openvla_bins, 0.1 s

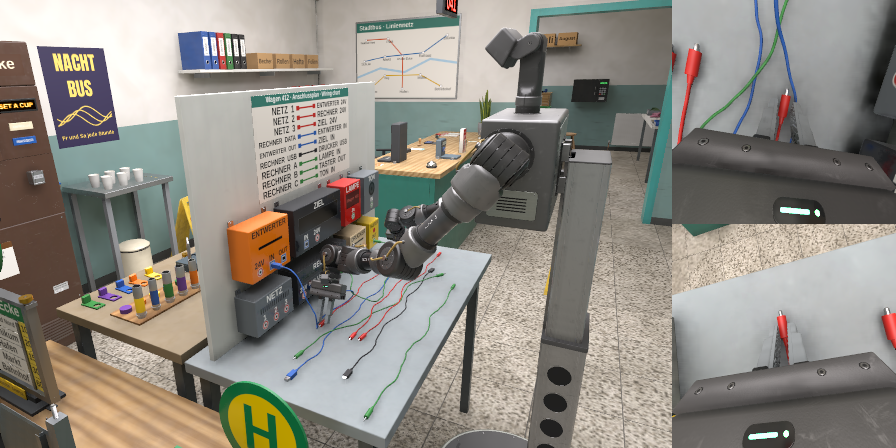R 312 102 2085, 32 58 75, 87 13 -47, 12. L -41 311 1478, -17 98 -8, -90 -12 43, 19. Base. Camera 1622, -3 -95 -32

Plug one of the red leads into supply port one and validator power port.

128 128 128 128 128 128 0 128 128 128 128 128 128 0 128 128 128
